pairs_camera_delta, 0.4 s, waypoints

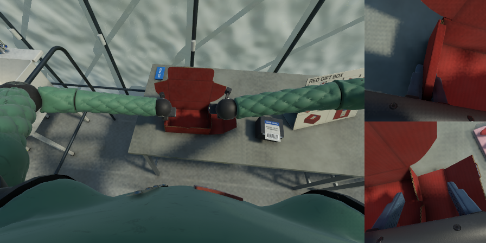R 187 -67 852, 3 -8 100, 100 4 -2, 76. L -87 -41 948, 2 10 99, 100 5 -3, 10. Base. Head 3 60. Camera 833, 0 -50 -87

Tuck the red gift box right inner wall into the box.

R: position x=+109 y=-12 z=-26 rotation rx=-9.2 ry=-0.3 rz=+0.8 grip=-1 | L: position x=+0 y=+0 z=+2 rotation rx=+1.2 ry=+0.0 rz=+0.0 grip=-1 | base forward=+0 left=+0 turn_left=+0.0 | head pan=-0.1 tilt=+0.0
